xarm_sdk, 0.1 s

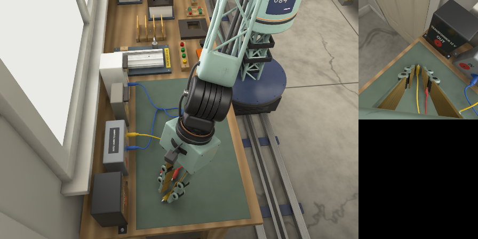R 933 -572 780, 21 -29 -93, -80 -60 0, 27. Base. Camera 1227 -571 1546, -58 5 -82, 10 100 0
arm.set_servo_cartesian([933.0, -572.4, 780.0, 179.9, -21.0, -53.0])
arm.set_gripper_position(129)
base.move(0.0, 0.0, 0.0)

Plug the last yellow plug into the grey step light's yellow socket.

arm.set_servo_cartesian([933.0, -572.4, 771.0, 179.9, -21.1, -52.9])
